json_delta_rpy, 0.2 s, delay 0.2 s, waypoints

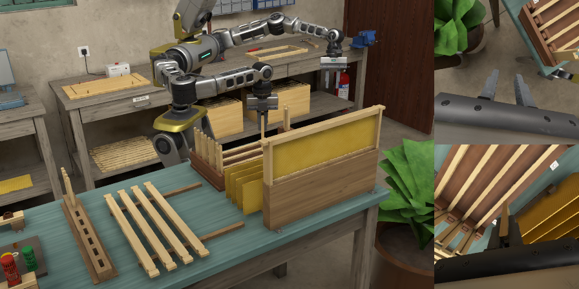R 446 -208 199, -1 0 -100, 93 38 -1, 9. L 603 222 240, 5 -29 -96, -98 -17 0, 30. Base. Camera 965 -1546 801, -43 80 -42, 89 44 -6

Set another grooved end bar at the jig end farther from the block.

{"right": {"position": {"x": 21.7, "y": 97.9, "z": -11.3}, "rotation": {"roll": 0.1, "pitch": -0.3, "yaw": 23.5}, "grip": 0.00}, "left": {"position": {"x": -0.6, "y": 0.6, "z": -0.1}, "rotation": {"roll": -0.2, "pitch": -0.1, "yaw": 0.0}}}
